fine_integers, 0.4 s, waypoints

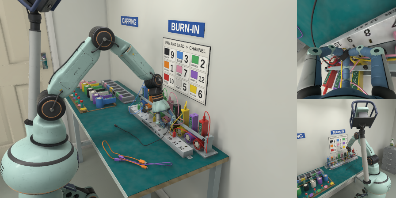R 497 -135 79, 11 -35 -93, 89 44 -6, 15, tips 0 -17 132, 13 7 131, -12 7 132. Base. Camera -134 -1077 683, 45 81 -37, 87 -49 -1
49656,-13516,7915,14874,24243,-3517,1484,0,-1739,13174,1311,699,13055,-1233,668,13182,0,0,0

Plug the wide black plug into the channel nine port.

51297,-13780,5245,14774,24086,-3533,58,0,-1313,12906,900,448,12808,-621,382,12830,-10,-9,1
